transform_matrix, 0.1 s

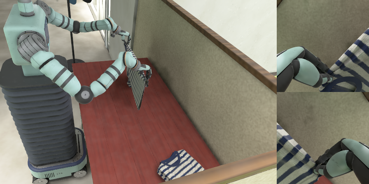R 601 -233 1097, 27 1 -96, 96 1 27, 2, tips 13 29 105, 18 42 105, 3 44 107. L 594 198 1097, 26 0 -96, -96 0 -26, 2, tips 13 -28 105, 18 -41 105, 3 -42 107. Base. Camera 190 -1164 1818, 29 71 -64, 95 -28 11
right matrix: -0.007 0.964 0.265 0.601 1.000 0.006 0.008 -0.233 0.006 0.265 -0.964 1.097; gripper: 0.002; thumb: 0.013 0.029 0.105; index: 0.018 0.042 0.105; middle: 0.003 0.044 0.107
left matrix: -0.005 -0.964 0.264 0.594 -1.000 0.005 -0.004 0.198 0.002 -0.264 -0.965 1.097; gripper: 0.002; thumb: 0.013 -0.028 0.105; index: 0.018 -0.041 0.105; middle: 0.003 -0.042 0.107
base: 0.000 0.000 0.000

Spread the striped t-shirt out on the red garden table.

right matrix: -0.008 0.965 0.263 0.583 1.000 0.006 0.009 -0.234 0.007 0.263 -0.965 1.079; gripper: 0.000; thumb: 0.020 0.073 0.076; index: 0.014 0.013 0.087; middle: 0.005 0.026 0.096
left matrix: -0.005 -0.965 0.262 0.577 -1.000 0.004 -0.004 0.198 0.003 -0.262 -0.965 1.078; gripper: 0.000; thumb: 0.019 -0.072 0.077; index: 0.014 -0.013 0.087; middle: 0.005 -0.025 0.095
